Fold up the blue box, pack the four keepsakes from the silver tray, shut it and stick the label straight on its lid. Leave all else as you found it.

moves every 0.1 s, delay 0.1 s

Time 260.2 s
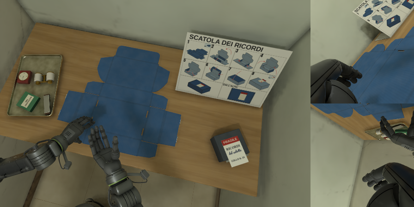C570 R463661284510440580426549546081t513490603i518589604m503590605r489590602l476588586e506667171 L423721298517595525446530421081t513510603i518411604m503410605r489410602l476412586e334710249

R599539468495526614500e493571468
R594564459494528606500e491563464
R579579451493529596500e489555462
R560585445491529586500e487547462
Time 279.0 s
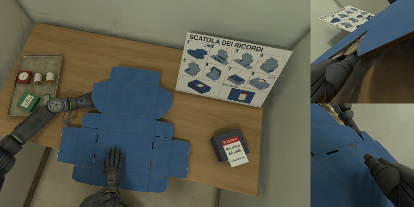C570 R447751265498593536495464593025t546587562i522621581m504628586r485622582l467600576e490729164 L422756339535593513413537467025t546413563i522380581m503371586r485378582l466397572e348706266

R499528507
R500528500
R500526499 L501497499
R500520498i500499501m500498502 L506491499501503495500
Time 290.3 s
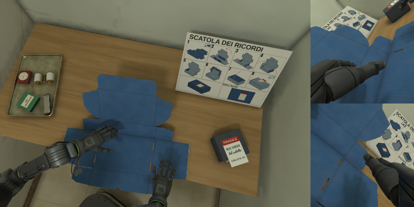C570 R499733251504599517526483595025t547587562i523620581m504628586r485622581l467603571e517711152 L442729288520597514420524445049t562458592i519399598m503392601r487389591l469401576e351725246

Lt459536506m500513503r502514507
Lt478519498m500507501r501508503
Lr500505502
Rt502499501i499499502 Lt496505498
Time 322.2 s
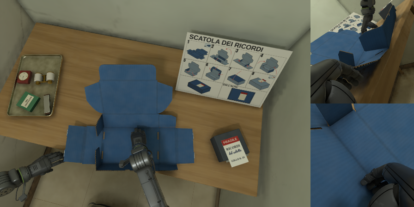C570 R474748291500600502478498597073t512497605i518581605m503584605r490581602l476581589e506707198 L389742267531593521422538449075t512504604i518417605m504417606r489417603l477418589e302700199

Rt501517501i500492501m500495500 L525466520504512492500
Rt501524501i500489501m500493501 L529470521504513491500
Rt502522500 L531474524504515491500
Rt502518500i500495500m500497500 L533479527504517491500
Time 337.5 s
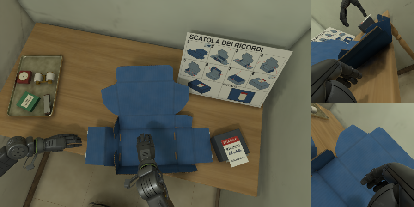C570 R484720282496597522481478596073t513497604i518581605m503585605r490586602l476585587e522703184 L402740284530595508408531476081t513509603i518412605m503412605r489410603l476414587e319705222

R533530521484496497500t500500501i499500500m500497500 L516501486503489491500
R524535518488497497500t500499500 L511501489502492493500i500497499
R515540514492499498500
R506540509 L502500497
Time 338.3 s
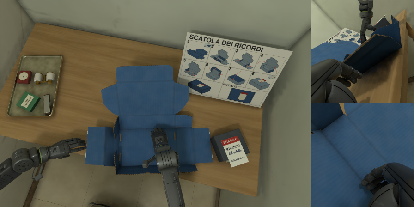C570 R496744291499600501476499597071t513497605i517581605m503581605r490581602l477582589e515702195 L408741281538591515415541466081t513510603i518412605m503410605r489410603l476412586e318709216

R500518499
R499512499
hold
Rt500501500
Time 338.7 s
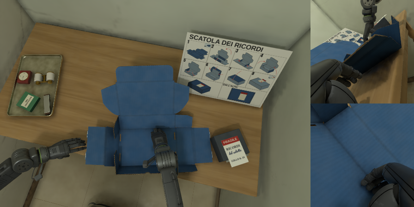C570 R495748291500600502476498597072t512497604i517581605m503581605r490581602l477582589e514704195 L408741280538591516415541466081t513510603i518412605m503410605r489410603l476412586e318709216

R501505498t501502500
hold
Rm500500501 L502499500
L507496499
Rt501503501 L514492499
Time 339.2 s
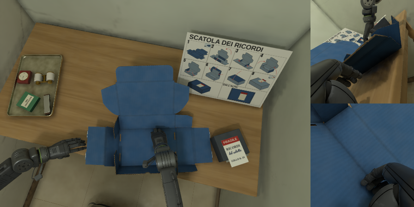C570 R495748291500600502476498597072t512497604i517581605m503581605r490581602l477582589e513704195 L408741280538591515415541466081t513510603i518412605m503410605r489410603l476412586e318709216

L519485501500502499500
L521480504501503498500
L522476506502505496500
Rt502503501 L523475507502506494500
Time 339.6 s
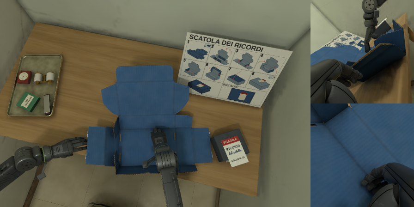C570 R495748291500600502476498597072t512497604i517581605m503581605r490581602l477582589e513704195 L414736281540591515415542468081t513510603i518412605m503410605r489410603l476412586e321710219

L525476508502507494500
Rt502504501m500499501 L527477509502508494500
L529480510502508494500
L531482510501508494500
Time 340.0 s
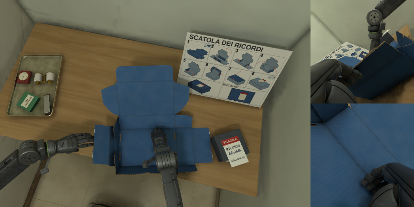C570 R496748291500600502476498597072t512497605i517581605m503581605r490581602l477582589e513704195 L423728284547587513416549477081t513510603i518412605m503411605r489410603l476412586e327710224

L533486510501507495500
L534489509501507495500
Rm500499500 L534493509501506495500
Rt502504500 L534496509501506495500
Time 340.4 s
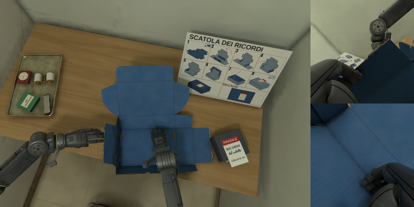C570 R496748291500600502476498597072t512497605i517581605m504581606r490581602l477582589e514704195 L434723288553584510417554485081t513510603i518412605m503411605r489410603l476412586e338711231

L533499508501504496500
Rt502505500 L531502506501503498500
Rt502505501 L529505504501502499500
L527507503i499498499
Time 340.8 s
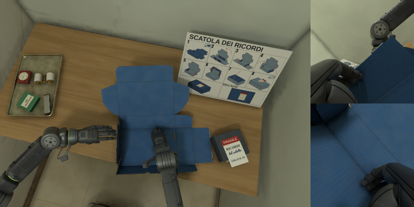C570 R496748291500600502476498597072t513497604i517581605m504581605r490581602l477582589e514704195 L445723291558581507419558490081t513510603i518412605m503410605r489410603l476412586e350712234

L526510502
Rt502505501 L525513501500500501500
Rt502506501 L522517501500500504500i500498499
L518519500499500506500
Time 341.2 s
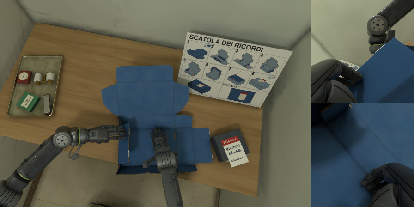C570 R496748291500600502476498597072t513497604i517581605m504581605r490581602l477582589e514704195 L454726292558582507419558491081t513510603i517413605m504411605r489410603l476412586e358712236

Rm499498500 L511515500500499506500e510495505
Li501497499
L501503500
Rm499498501 Li501497499
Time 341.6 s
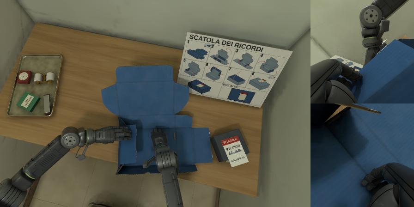C570 R496748291500600502476498597071t513497604i517581605m503581605r490581602l477582589e513703195 L458731292553585507416553490081t513510603i517413605m504409605r489410603l476412586e362711237

Lm499501501
Li500497499m499502501
Rt502506501
Rt502505501i501501500m500499500r500501500l500501500
R500493497t502499501i501507500m500506501r500507500l500505497 Li500501500
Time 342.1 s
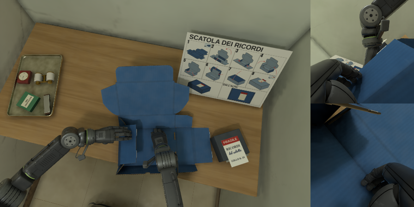C570 R496748291500600502476498597071t513497604i517581605m503581605r490581602l477582589e514704195 L458731292553585507416553490081t513510603i518410604m503409605r489410603l476412586e362711237

R500477494t502495500i500508499m500509500r500509500l500506497 Lm499503501
R500462493t502493499i500506499m500510500r500506500
R499453491t499494498m500504499r500503500l499504498 Lm499504501
R496453488502500501500
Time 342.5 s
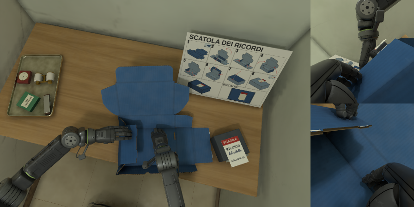C570 R496740290500600502476498597081t515493604i518588605m503590606r490589602l477587586e516702194 L458731292553585507416553490081t513510603i518411604m503409605r489410603l476412586e362711237

R491455484504500503500t498497499
R483465477508500506500 L500500499m500504500
R474475471512500510500e516507468
R467486466515500512500 Lm501504500
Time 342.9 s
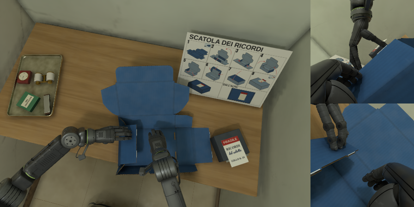C570 R492726284496600508477491597081t513489603i518589604m503590605r490590602l476588586e521700190 L458731292553585507416553490081t513510603i518411604m503410605r489410603l476412586e362711237

R464492464517499513500 Lm501504501
R463496463517499513500
R463497463518499514500
R462498463518499514500
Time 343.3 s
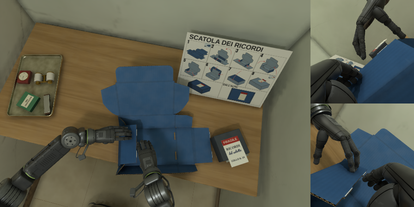C570 R480723273482594528479469593081t512489603i518589604m503590605r490590602l476588586e525705175 L458731292553585507416553490081t513510603i518411604m503410605r489410603l476412586e362711237

R463498464517499514500
R472498473513499510500
R484499485 Lm501504501
hold
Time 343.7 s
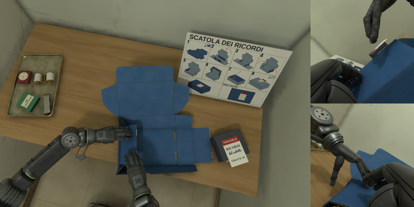C570 R469722262469584544485450585081t513489603i518589604m503590605r490590602l476588586e523713161 L458731292553585507416553490081t513510603i518411604m503411605r489410603l476412586e362711237

hold
hold
hold
Lm501503500
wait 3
Lm500502501
hold
hold
R496506500
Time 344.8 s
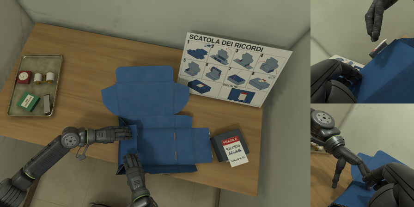C570 R468722262468583545485449584081t512489603i518589604m503590605r490590602l476588586e522714159 L458731292553585507416553490081t513510603i518411604m504411605r489410603l476412586e362711237

R494514501
R492518503
R493518505 Lm500502500
R495516506
